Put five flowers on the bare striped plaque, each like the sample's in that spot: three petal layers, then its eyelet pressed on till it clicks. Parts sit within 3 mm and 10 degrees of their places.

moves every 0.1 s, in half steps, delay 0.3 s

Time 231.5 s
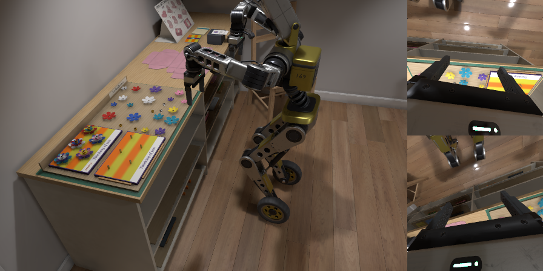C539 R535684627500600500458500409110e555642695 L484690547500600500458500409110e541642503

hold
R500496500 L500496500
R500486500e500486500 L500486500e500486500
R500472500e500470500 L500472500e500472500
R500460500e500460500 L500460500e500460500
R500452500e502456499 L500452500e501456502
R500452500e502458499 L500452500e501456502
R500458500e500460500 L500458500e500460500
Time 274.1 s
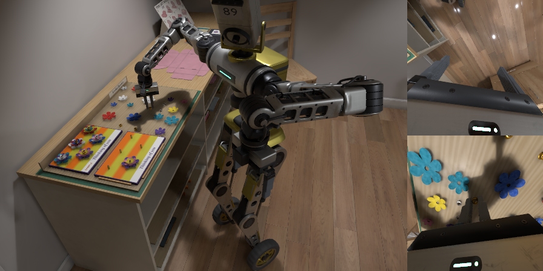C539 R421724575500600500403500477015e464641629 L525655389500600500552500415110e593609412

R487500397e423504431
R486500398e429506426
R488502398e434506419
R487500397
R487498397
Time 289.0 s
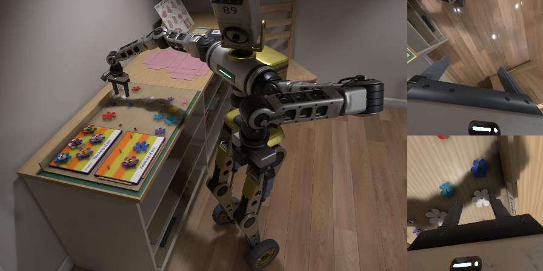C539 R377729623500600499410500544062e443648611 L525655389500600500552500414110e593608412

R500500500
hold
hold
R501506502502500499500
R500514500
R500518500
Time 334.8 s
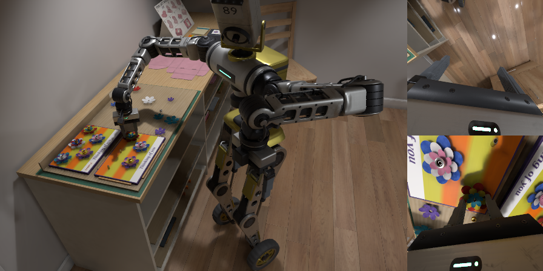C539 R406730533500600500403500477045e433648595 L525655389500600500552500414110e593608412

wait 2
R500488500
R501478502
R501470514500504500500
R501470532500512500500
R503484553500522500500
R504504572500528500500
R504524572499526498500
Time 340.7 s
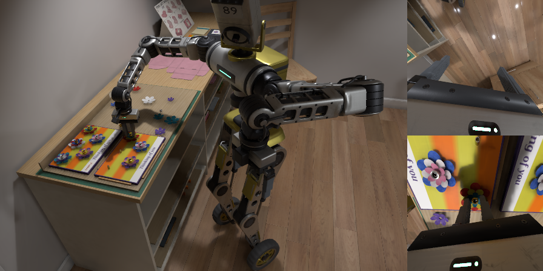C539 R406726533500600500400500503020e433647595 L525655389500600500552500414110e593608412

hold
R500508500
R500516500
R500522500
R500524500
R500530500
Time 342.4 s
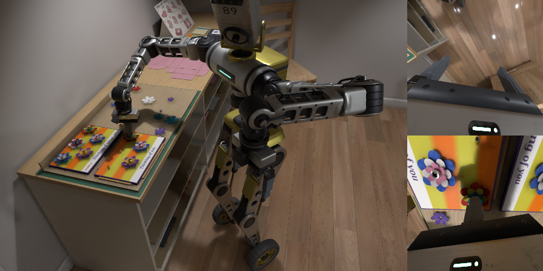C539 R406725535501600500400501503009e434647598 L525655389500600500552500415110e593608412

R512502609500500500514
R512506612
R512506612502502499513
R510506610
R510506610500502500514
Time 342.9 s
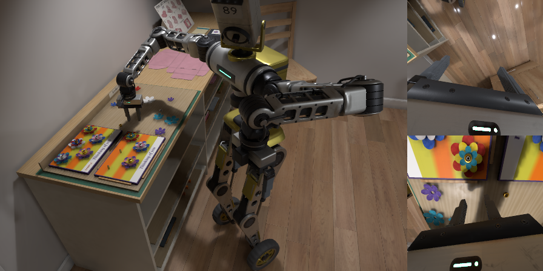C539 R409723562500600499400500504041e449644618 L525655389500600500552500415110e593608412

R510504613500502500500
R510504613500502500514
R509508608e556494528 Le500500500
R511510604502502499500
R508518594
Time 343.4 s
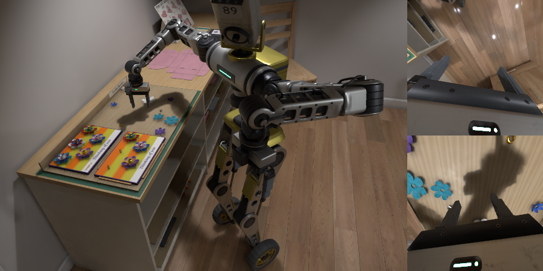C539 R412724590501600499400501505081e466640630 L525655389500600500552500415110e593608412

R509526581500502500500
R504530552
R502528523
R500516507
hold
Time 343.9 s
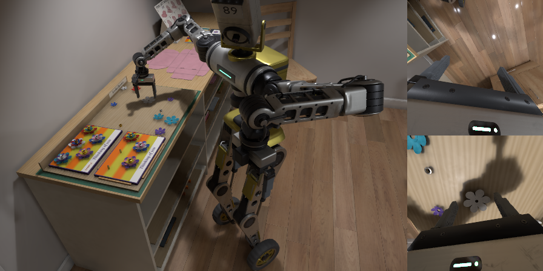C539 R414729615501600499400501507082e474639634 L525655389500600500552500414110e593608412

hold
hold
R499510498501500502500
R499518498
R500520500
R500518500
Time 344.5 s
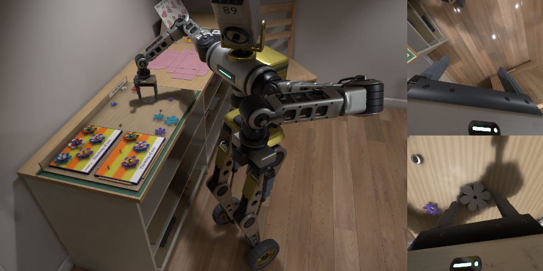C539 R414732617501600499400501507082e473639633 L525655389500600500552500414110e593608412

hold
hold
R502500499
R502500499500500500497
R500500500
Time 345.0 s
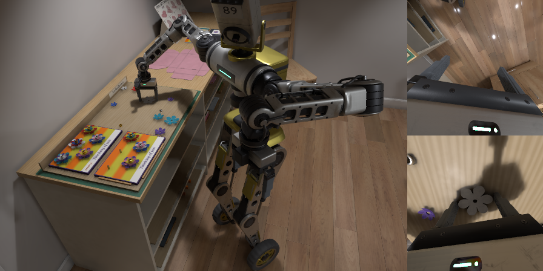C539 R414736617500600500400500507082e471639632 L525655389500600500552500415110e593608412

R500500500500500500497
hold
R500500500500500500497
hold
hold
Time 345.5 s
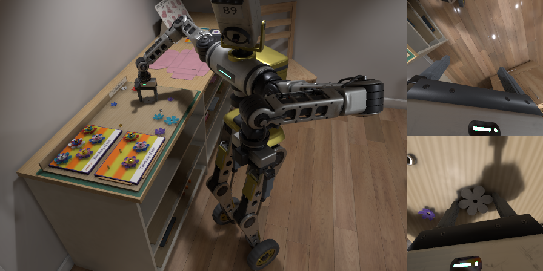C539 R414736617500600500400500507076e471639632 L525655389500600500552500415110e593608412

hold
R500498500
R500494500
R499480498
R499464498
R496454485500498500500
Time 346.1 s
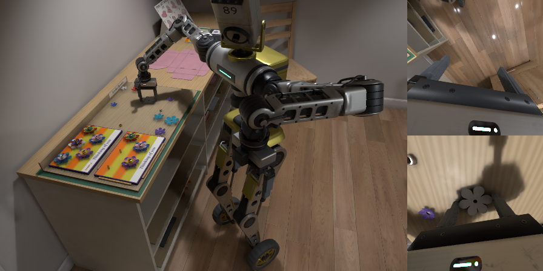C539 R414735617500600500400500507074e472639633 L525655389500600500552500414110e593608412

R493456460500496500500e505504504
R488466434500494500500e489508496
R483482415502494499500
R482494403502492499500
R483500398500490500500
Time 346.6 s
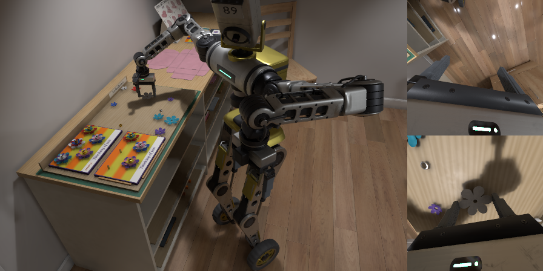C539 R413725609500600500400500504074e473639633 L525655389500600500552500415110e593608412

R482500396498490501500
R480500394498492501500
R482500396500492500500
R480500397500490500500
R480500397500490500500
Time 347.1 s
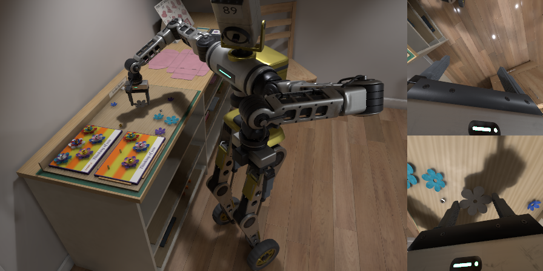C539 R408724581500600500400500496074e458642625 L525655389500600500552500414110e593608412

R483500398500492500500e436506435
R482500396500492500500e440508427
R479498396498490501500e445510424
R483502398500490500500e452508423
R480500397500490500500
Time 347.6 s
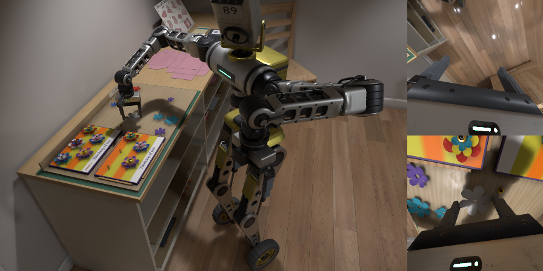C539 R402724552500600501401500488074e440645608 L525655389500600500552500414110e593608412

R482498400498492501500
R484500409498492501500
R487500430500494500500
R492500453500496500500
R496500475
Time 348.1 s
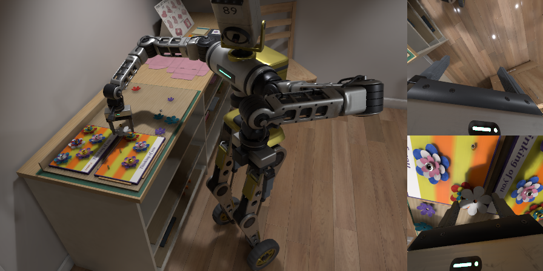C539 R397724525500600500402500479074e429647586 L525655389500600500552500414110e593608412

R497500490
hold
hold
hold
R503500490
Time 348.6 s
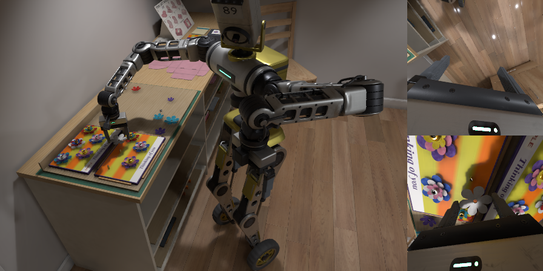C539 R396724518500600500403500477074e427648579 L525655389500600500552500415110e593608412

R508500477
R510500460
R511502452498500501500
R509508463
R506514481
R502518493
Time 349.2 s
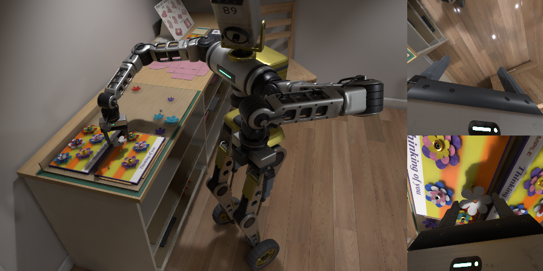C539 R398724512500600500403500477074e426649574 L525655389500600500552500415110e593608412

R500518497
R500520500
R500522500
R500522500
R500520500500500500508
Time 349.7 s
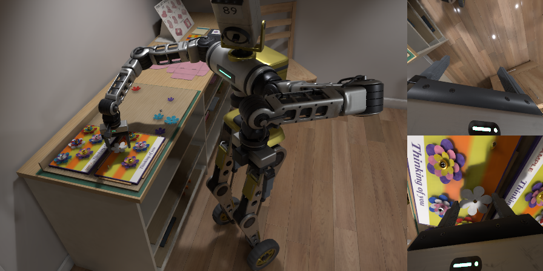C539 R399728507500600500403499477074e426651571 L525655389500600500552500414110e593608412

hold
hold
R500500500
hold
hold
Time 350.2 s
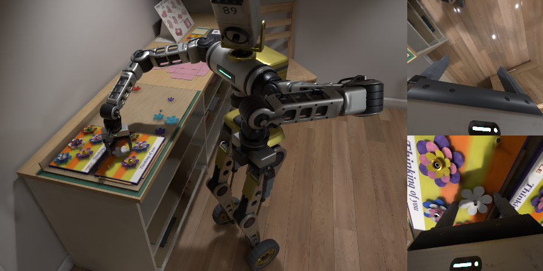C539 R399733508499600500403499477082e427653570 L525655389500600500552500415110e593608412

R500486500500500497500
R500472503
R499460508
R500456523
R497464552
R496478581e511478572
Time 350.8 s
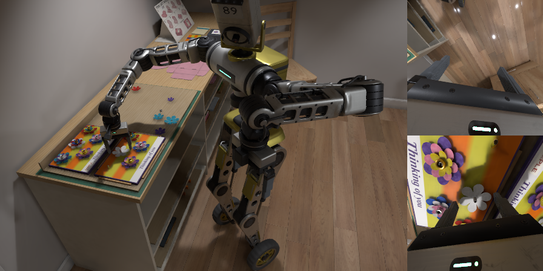C539 R399726509500600500403500477082e426651571 L525655389500600500552500415110e593608412

R495492599e519482581
R494500605500502500500
R494504608
R495504609502502499500
R495502609
